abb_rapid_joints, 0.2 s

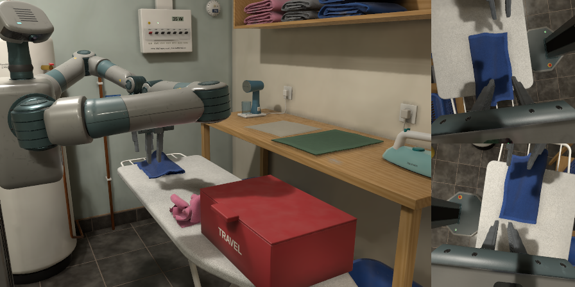R joints 96 21 -90 123 -87 76 13, 446 34 962, 0 22 -97, 100 0 0, 26. L joints 117 55 -119 129 -77 64 -22, 467 221 955, 0 -22 -98, -100 0 0, 48. Torso joints 663. Base. Camera 38 -1261 1369, 44 86 -25, 89 -46 -2
T_ROB_R: MoveAbsJ [95.6,20.7,-89.9,123.0,-87.5,76.3,12.7], vmax, fine, tool0;
T_ROB_R: g_MoveTo 25.5;
T_ROB_L: MoveAbsJ [117.3,54.7,-119.1,129.3,-77.0,63.7,-22.1], vmax, fine, tool0;
T_ROB_L: g_MoveTo 48.5;
Set_torso [663.5];
Set_base [0.0,0.0,0.0];

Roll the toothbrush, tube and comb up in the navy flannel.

T_ROB_R: MoveAbsJ [96.0,24.0,-89.2,124.0,-86.1,76.9,10.3], vmax, fine, tool0;
T_ROB_R: g_MoveTo 28.5;
T_ROB_L: MoveAbsJ [117.5,53.0,-118.7,127.9,-76.6,64.4,-21.9], vmax, fine, tool0;
T_ROB_L: g_MoveTo 53.5;
Set_base [0.0,-0.1,0.0];
